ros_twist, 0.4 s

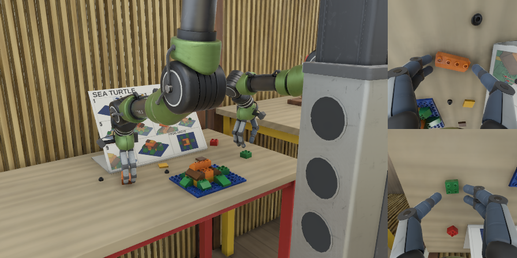R 530 -162 64, 0 0 -100, -31 95 0, 41, tips 0 -30 145, 12 29 147, -12 29 147. L 514 298 25, 0 0 -100, 100 -3 0, 75, tips 0 47 146, 12 -46 147, -12 -45 146. Base. Camera -451 475 438, 88 -38 -27, -40 -92 -1

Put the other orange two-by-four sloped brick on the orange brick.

right_twist: {linear: {x: 0.000, y: 0.000, z: 0.000}, angular: {x: 0.00, y: 0.00, z: 0.00}}
right_gripper: {position: 0.042}
right_thumb: {thumb_x: 0.000, thumb_y: 0.000, thumb_z: 0.000}
right_index: {index_x: 0.000, index_y: 0.000, index_z: 0.000}
right_middle: {middle_x: 0.000, middle_y: 0.000, middle_z: 0.000}
left_twist: {linear: {x: 0.000, y: -0.001, z: -0.002}, angular: {x: 0.00, y: 0.01, z: 0.00}}
left_gripper: {position: 0.066}
left_thumb: {thumb_x: 0.000, thumb_y: -0.019, thumb_z: 0.000}
left_index: {index_x: 0.000, index_y: 0.033, index_z: 0.000}
left_middle: {middle_x: 0.000, middle_y: 0.000, middle_z: 0.000}
cmd_vel: {linear: {x: 0.000, y: 0.000}, angular: {z: 0.000}}
